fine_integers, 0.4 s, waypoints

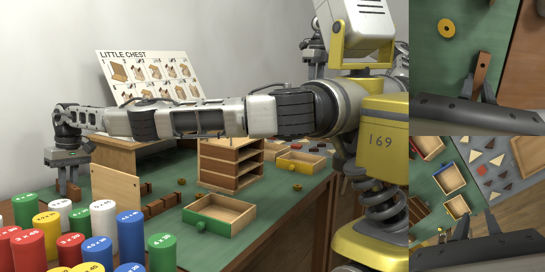R 390 -322 280, 1 -1 -100, 0 -100 1, 34. L 547 532 20, -2 10 -99, -17 98 10, 17. Base. Camera -385 743 383, 79 -57 -23, -59 -81 0
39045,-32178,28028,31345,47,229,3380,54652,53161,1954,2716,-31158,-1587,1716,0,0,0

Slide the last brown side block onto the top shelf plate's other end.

39047,-32180,28029,31347,42,233,3380,54655,53169,2457,2717,-31142,-1565,41,7,8,3
